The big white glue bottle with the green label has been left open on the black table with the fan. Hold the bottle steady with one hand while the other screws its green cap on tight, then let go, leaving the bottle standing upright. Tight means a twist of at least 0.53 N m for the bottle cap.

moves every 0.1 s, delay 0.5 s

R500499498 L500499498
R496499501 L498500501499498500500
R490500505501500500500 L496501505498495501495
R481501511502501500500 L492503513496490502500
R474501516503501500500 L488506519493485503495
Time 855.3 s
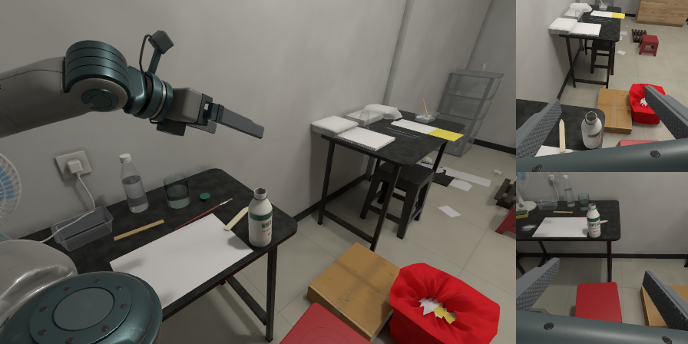C530 R610567311438549561576517563128e642589206 L488549380560551562577484438128e369539318

R467501520504502500500 L485508524491481503500
R462501523505501501500 L484509526490479503497
R458502525505502501500 L483509528490478504500
R456502526505502501500 L483510527489477504496e524489535
R455502527506502500500 L482510527489477504500e526492536
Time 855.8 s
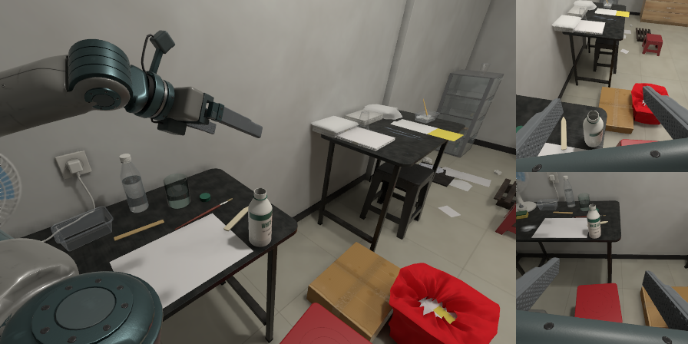C530 R607567313439549562576517562128e641590208 L487549382556553564581483444119e370537321

R455502527506502500500 L482510526489477504497
R455502527506501501500 L482510526490477504500
R455501527505501501500 L482510525490477504496
R455501527505502501500 L482511524490477504500
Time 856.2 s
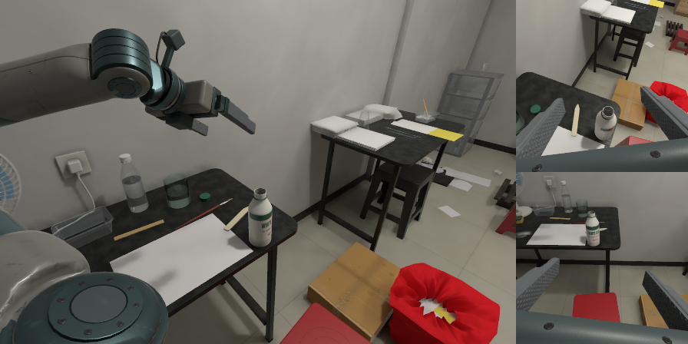C530 R595568321439545565577514562128e638594214 L482553391538563568592481466112e377531329

R455501527505502501500 L482511524490478504497
R455502527506502500500 L482511524490478504500
R455501527506502500500e476513532 L483511523490478504496
R455501527506502501500 L483511523489477504500
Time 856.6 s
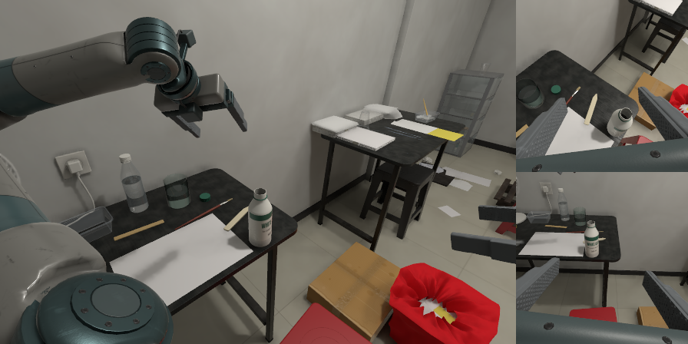C530 R580569330441541569578511561128e634597222 L476556400518572567598482493105e385530340

R455502527505502501500 L483511522489478504496
R455502527505502501500 L484511522490478504500
R456501527505502500500 L485512521491478503497
R456502528506502500500 L485512522492477500500
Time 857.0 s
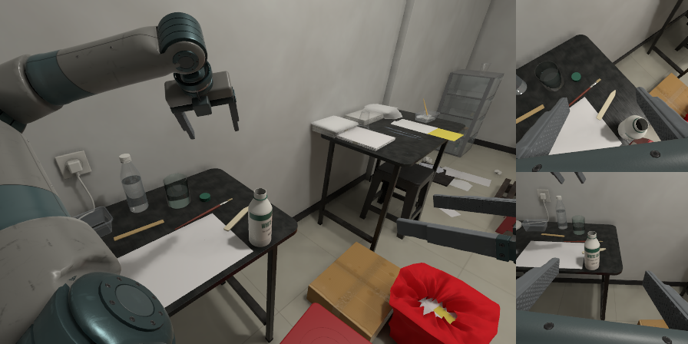C530 R566570340442537572580508560128e628600231 L470560408499580559597487519098e393527348

R456503528506502500500 L486512522494477496496
R456504529506502501500 L486513523495477493500
R457505530505502501500 L487513524497477492497
R459506531505501501500 L487513524497477491500
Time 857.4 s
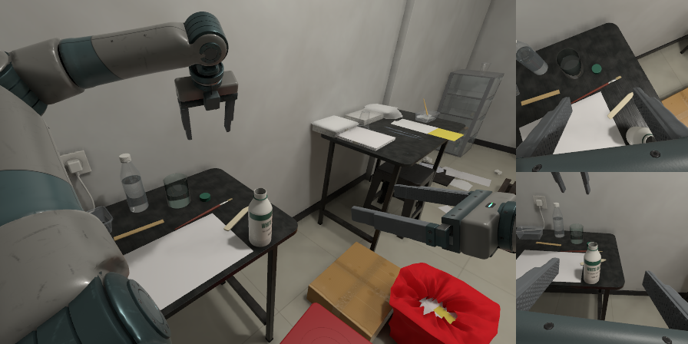C530 R551571349443533576581505558128e619604242 L465564416481587546590496544091e402518351

R462509532 L488514524497477491496
R465511534502501500500 L488514523497477491500
R467513534501501500500 L489514523498477491497
R470513533501501500500 L489514523498477491500
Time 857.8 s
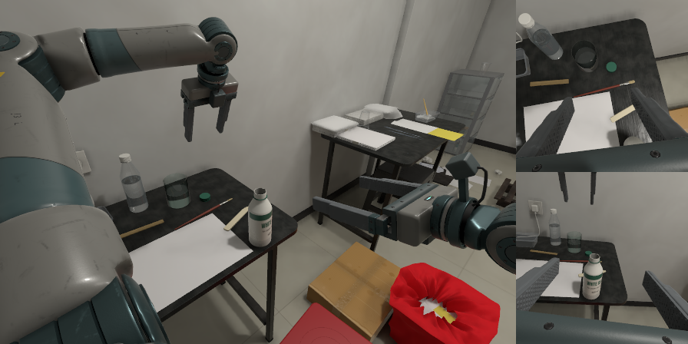C530 R535573360445527579582502557128e609607251 L460569425474591532573497568084e408516354

R473514531 L489515523498477491496
R478512526 L489515523497477491500
R483510521 L489515523497477491496
R488506514 L489515523497477491500
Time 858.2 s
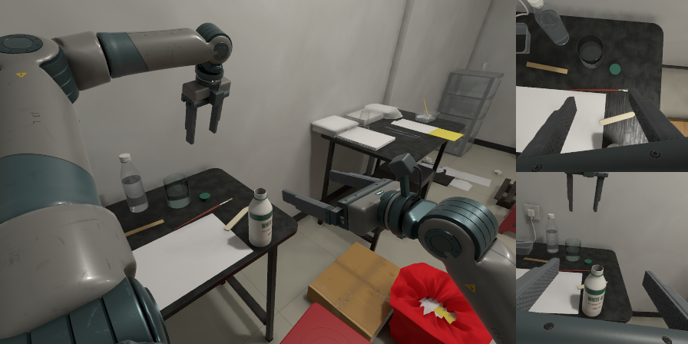C530 R523576371445525580583500556128e598609259 L457574433477595522552493585077e412517358

R494503507 L489515523497477491497
L490516523498477491500
L490516523498477491496
L490516523498477491500
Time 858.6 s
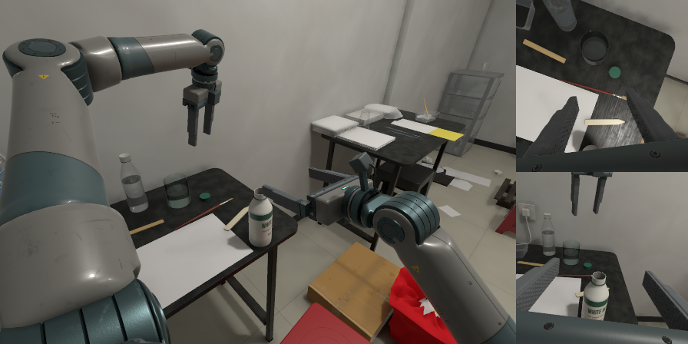C530 R516581380445524580583500556128e589609264 L453580441482598513528493596069e417519361

L490515523498478491500
L492513520498481493500
L494510515499485494500
L497506509499490496500
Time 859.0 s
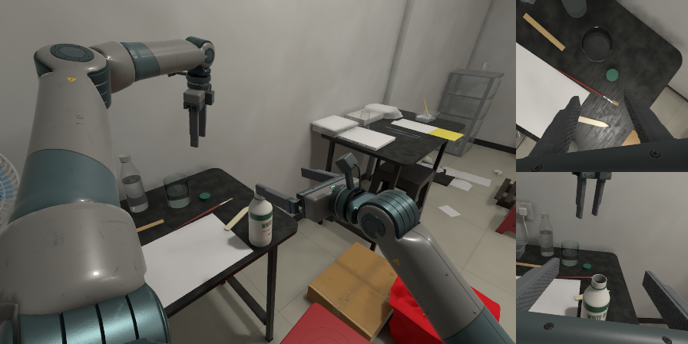C530 R514582383446524580583500556128e588609265 L450585449490599505502495600062e424521366

hold
hold
hold
hold
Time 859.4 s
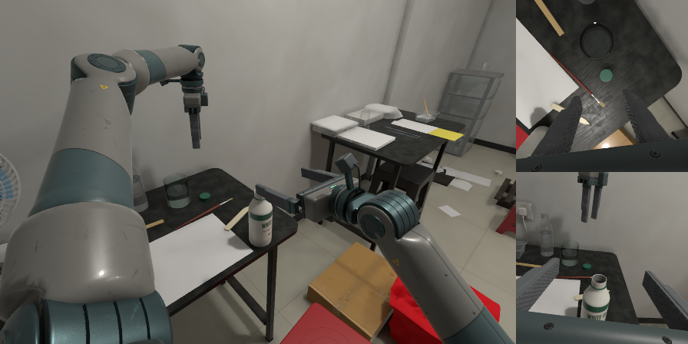C530 R514582383446524580583500556128e588609265 L447590455498600501481499598062e433526371

hold
hold
L499498497
R500498498 L499497495
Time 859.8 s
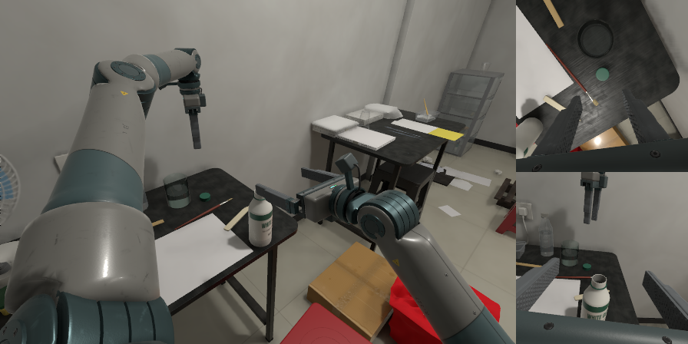C530 R514582383446524580583500556128e588609265 L447591458500600500474500597062e436528372

R500497497
hold
L499498496
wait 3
R499500498 L500500497
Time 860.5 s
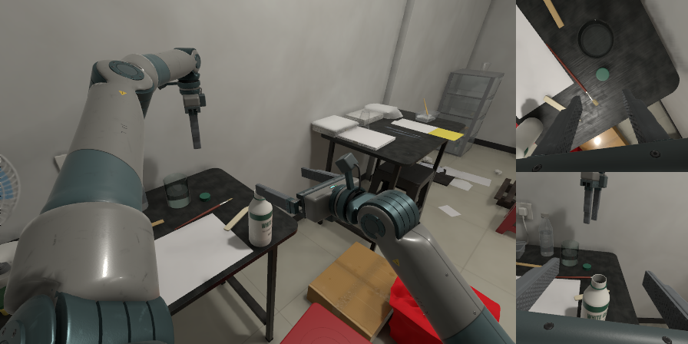C530 R514581382446524580583500556128e588609265 L447591457500600500474500597062e435527372

R499505498e499505501 L500504497e506508502
R499511498e499512501 L500511497e506514502
R500519499e499520501 L500518497e506523502
R500525499e499526501 L500525498e505529502
R500532499e498531500 L500532498e503534503
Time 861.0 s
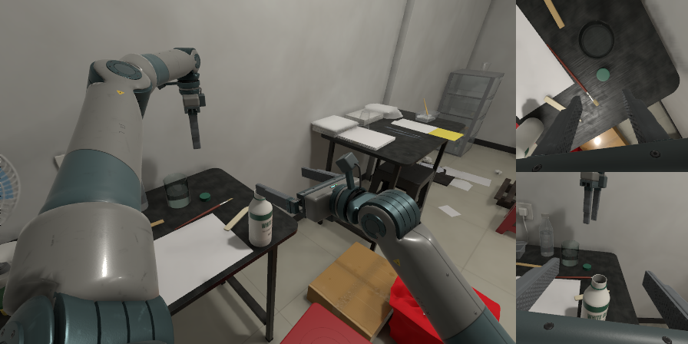C530 R514581382446524580583500556128e588609265 L447591457500600500474500597062e434527372

R500534499e498532499 L500534497e503534503
R500533499e499531499 L500532497e503533502
R500529498e499529500 L500529497e504532502
R500527498e499528501 L500527497e504532502
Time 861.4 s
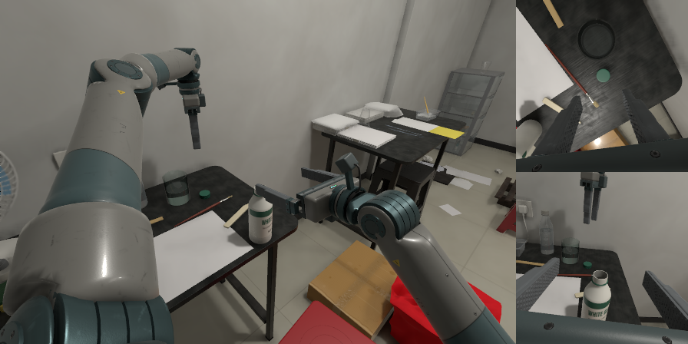C530 R514581382446524580583500556128e588609265 L447591457500600500474500597062e434527372

R500527498e499528501 L500527497e504532502
R499527499e499528501 L499527497e505532502
R499528499e499528501 L499528497e505532502
R499529498e499529501 L500528498e505532502
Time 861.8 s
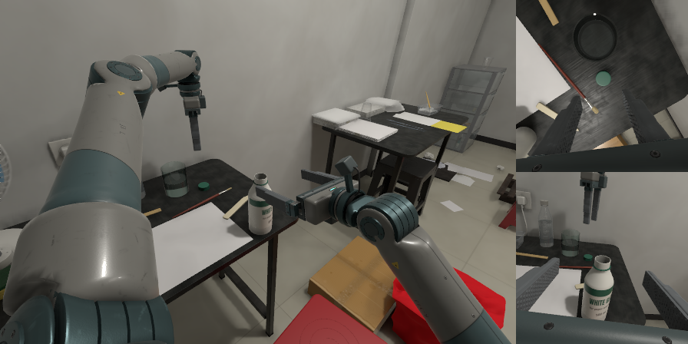C530 R514583382446524580583500556128e588610264 L447593457500600500474500597062e434528372

R500529498e499529500 L500528498e504532502
R500527498e499528500 L500527498e504531502
R500526499e499527501 L500526497e504530502
R500525499e499527501 L500525497e505531502
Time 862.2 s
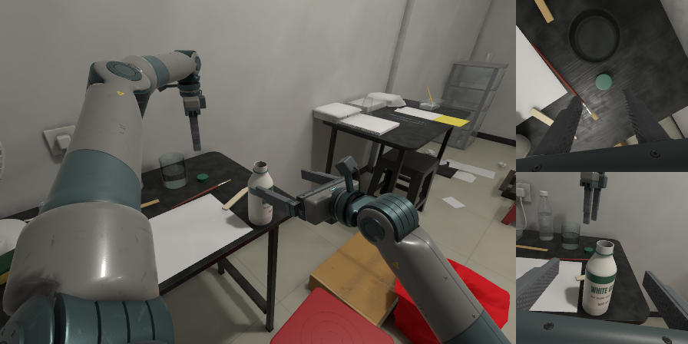C530 R514583382446524580583500556128e587610265 L447593457500600500474500597062e434527372

R500523499e500525502 L500522497e506530502
R500518498e500521503 L500517498e506526502
R500510498 L500510498e506518502
hold
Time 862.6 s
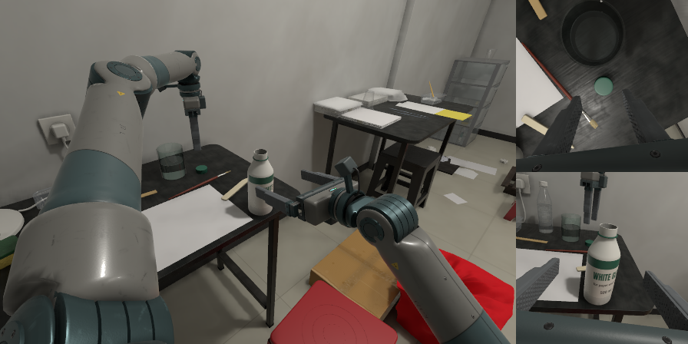C530 R514583382446524580583500556128e587610264 L447593457500600500474500597062e434528372

hold
R500500499
hold
hold
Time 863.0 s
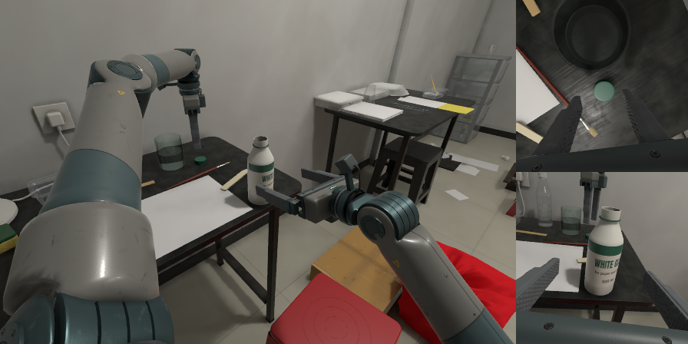C530 R514582382446524580583500556128e588609265 L447591457500600500474500597062e434527372

hold
R496503505502500501500 L501507498
R491506513503500502500 L502514499
R484512524505500503500e487499507 L503521500
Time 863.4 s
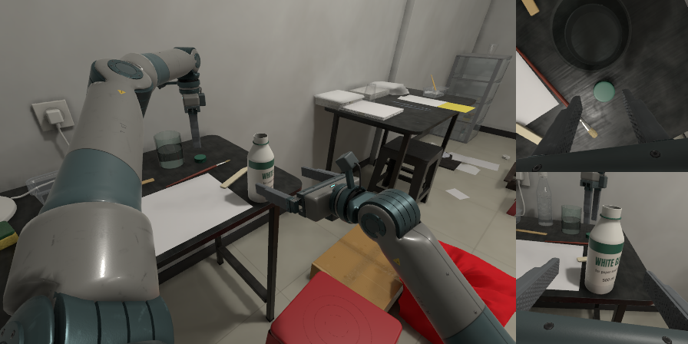C530 R514581382446524580583500556128e588608265 L447591457500600500474500597062e435527372

R481514531506500504500e486494511 L503522500
R484511525506500503500e498485510 L502516499
R491506514e510478507
Re520471505
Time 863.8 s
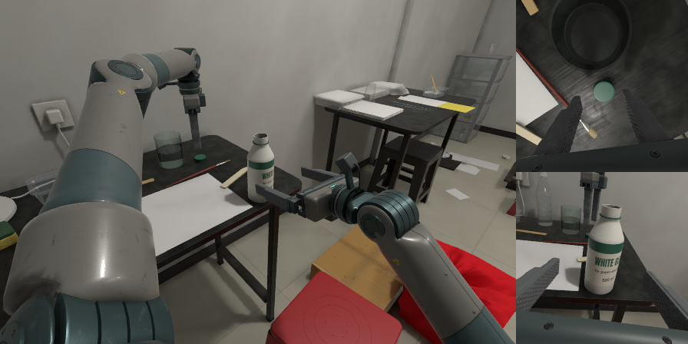C530 R513583385445522581583500556128e586609266 L447593457500600500474500597062e434528372

Re524467504
Re522467504 L500499498
R500499499500500500483e520465505
R495501507e507468510 L500503499
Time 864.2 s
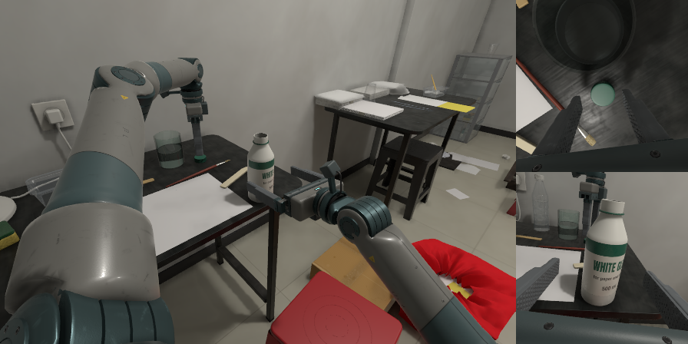C530 R508586392445516582583500556128e585606268 L448599457500600500474500597062e434530373

R486503520500500500474e489471517 L501508499
R479505529e474475523 L501513499
R478506531500500500494e469477523 L500516498
R481505526 L500516498
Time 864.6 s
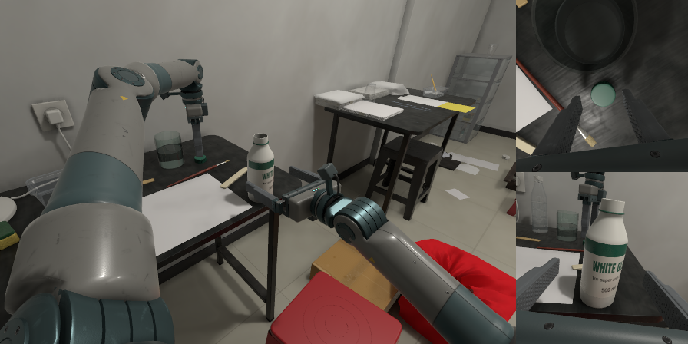C530 R508586393445515582583500556128e592596269 L448599458500600500474500597062e434530373

R485503521 L500514497
R489501514 L500510497
hold
L500501498
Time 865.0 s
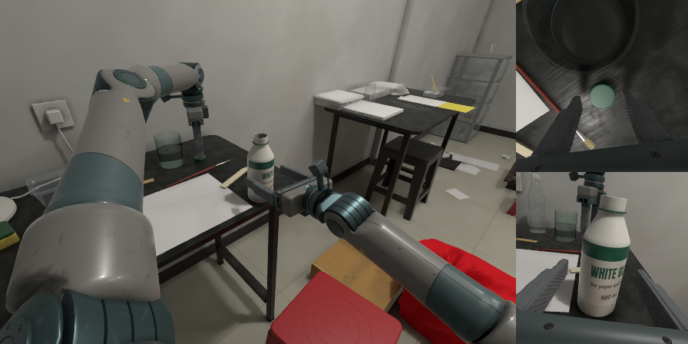C530 R503588401444515582583500556096e587588275 L448603458500600500474500597062e434532373

R499499499500500500460 L500499498500500500460
R500499498500500500460 L501498498500500500460
R499499498500500500460 L500499498500500500460
R500499498500500500490 L500499498500500500490
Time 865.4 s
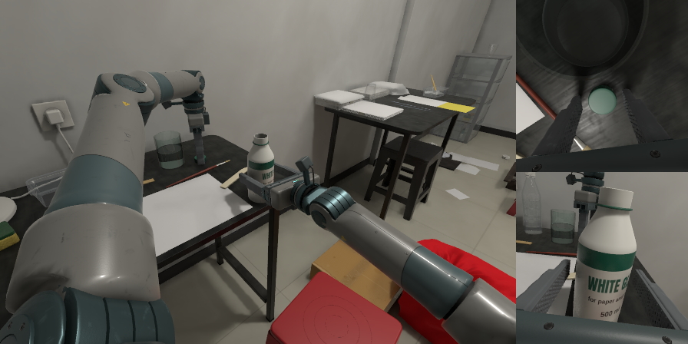C530 R499589407445515582583500556096e581583279 L448607458500600500474500597062e433533373

R500499498500500500490 L499499498500500500490
R499499498500500500490 L500499498500500500490
R499499498500500500490
L500499497
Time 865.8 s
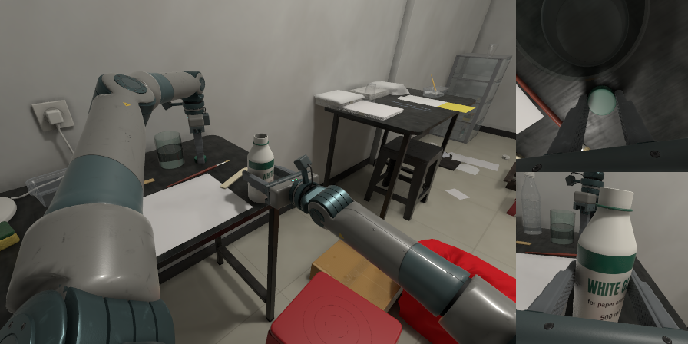C530 R499589407445515582583500556068e581583279 L448607458500600500474500597040e434534373

hold
hold
hold
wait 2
L500493497500495500500
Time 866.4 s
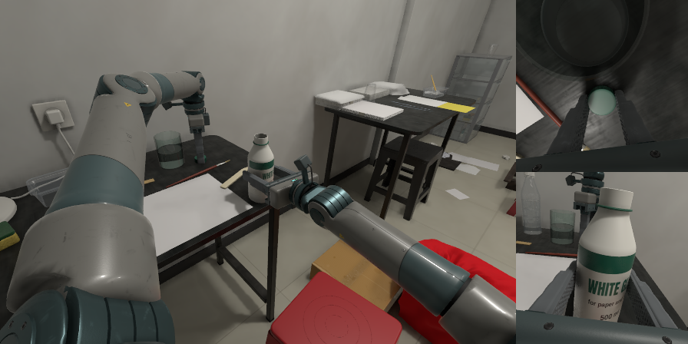C530 R499589407445515582583500556068e581583279 L448607458500600500474500597040e434534374

L501487496500489500500
L503481495500483500500
R500499498 L505478493500478500500
L508475490500476500500
L512472486500474500500
L514469483500474500500
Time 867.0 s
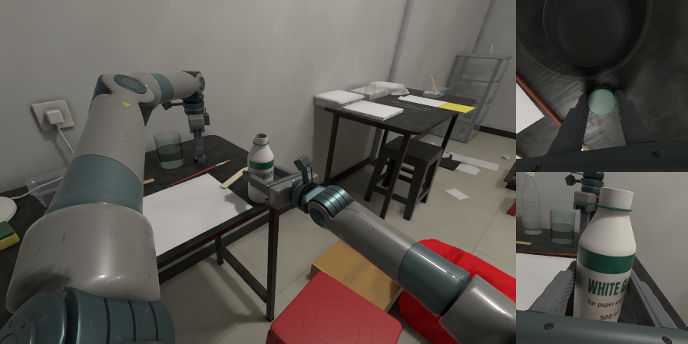C530 R499589407445515582583500556068e581583279 L448606458500600500470500595040e434533373

L516469480500474500500
L518470479500474500500
L520471478500474500500
L520471477499474500500
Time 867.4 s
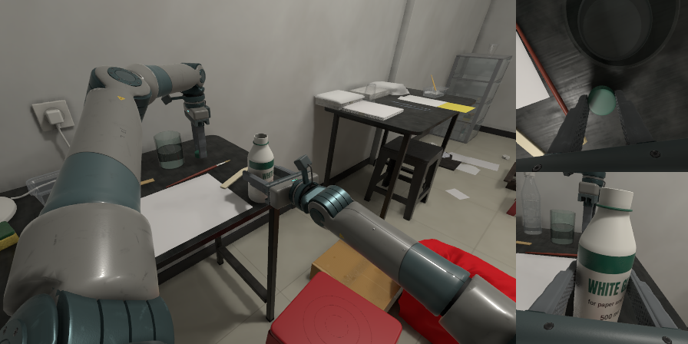C530 R499589407444515582583500556068e581583279 L451598455500600500444500583040e432529372

L520471476499474500500
L520471476499474500500
L521471476500474500500
L521471476500474500500e502478490
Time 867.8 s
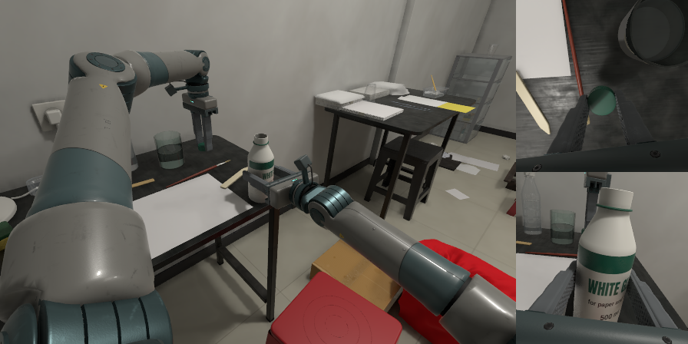C530 R499589407444515582583500556068e581583279 L456590450500600501425500566040e428522368

L521472476500474500500
L520472477500474500500
L521471477499474499500
L520472477500474499500
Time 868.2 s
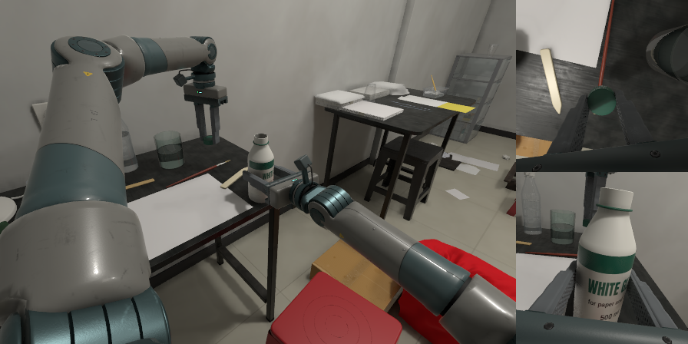C530 R499589407444515582583500556068e581583279 L464580442500600500408500538040e427516365

L521472477500474499500
L521473476500474500500
L522474475499474500500
L522476474499474500500
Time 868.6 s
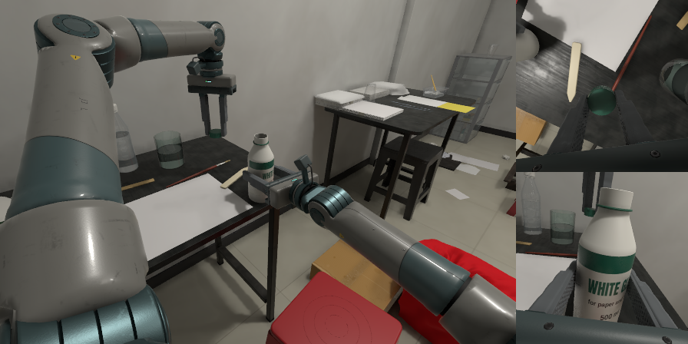C530 R499589407444515582583500556068e581583279 L469572436499600500401499514040e427508361

L523477473500474500500
L524480473500474500500
L526483472500474500500e512477487
L526486472500474499500e513478487
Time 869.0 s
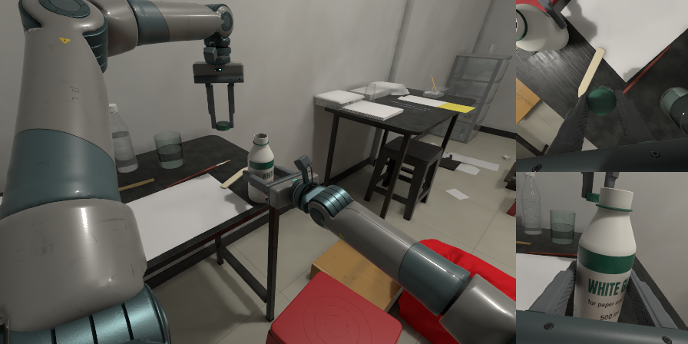C530 R499589407444515582583500556068e581583279 L476564429500600500401500484040e429501357

L527488471500474499500e512479487
L526492471500474499500e507489492
L525495472500474500500e506492495
L523498474499474500500e504496498
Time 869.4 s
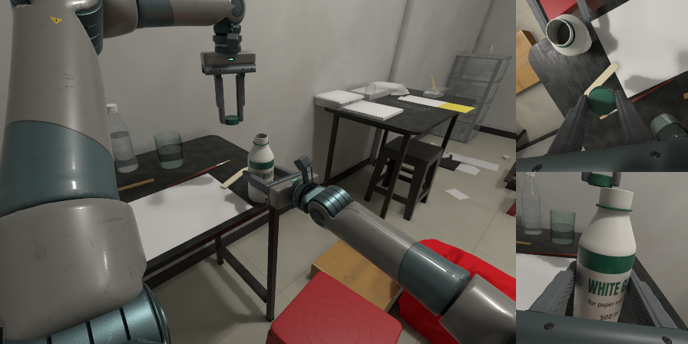C530 R499589407444515582583500556068e581583279 L485557419499600500412500453040e431494353

L521498476499474500500e503498500
L518499480500474499500e504498500
L514500483500474499500e502502502
L511500487500474499500e501503503
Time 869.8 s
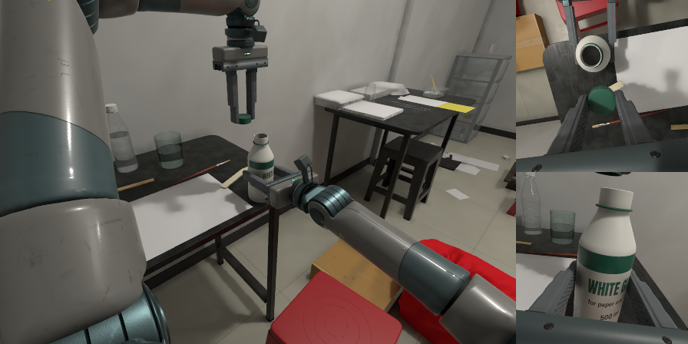C530 R499589407444515582583500556068e581583279 L493555411500600500429500430040e434488349

L508500490500474500500e502502502
L505500493500474500500e503501502
L504500494500474500500e501504504
L503499496500476500500e501503504
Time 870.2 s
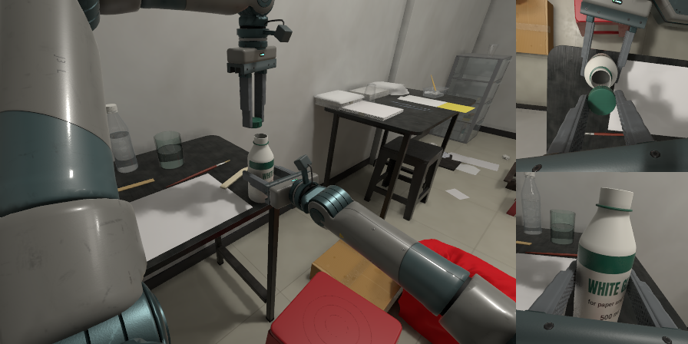C530 R499589407444515582583500556068e581583279 L499555404500600500452500412040e434487348

L502499497500478500500e502501502
L501499497500483500500
L501499497500488500500
L500499498500493500500
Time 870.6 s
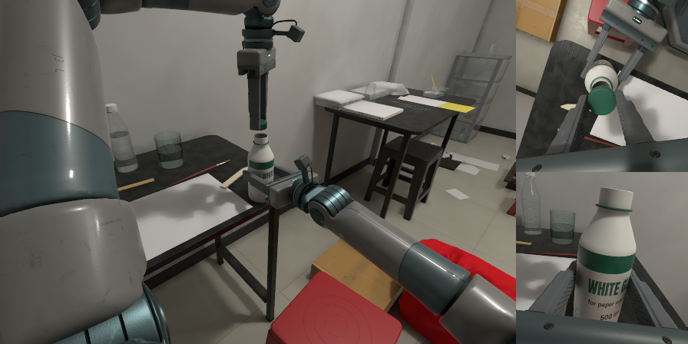C530 R499589407444515582583500556068e581583279 L501555403500600500476500403040e434487349

hold
hold
hold
hold
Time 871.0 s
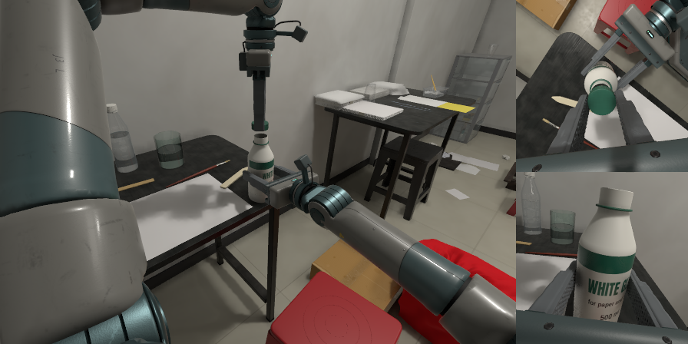C530 R499589407444515582583500556068e581583279 L501555402500600500497500400040e435487348

hold
hold
L500499500
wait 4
L500503498
L501507498
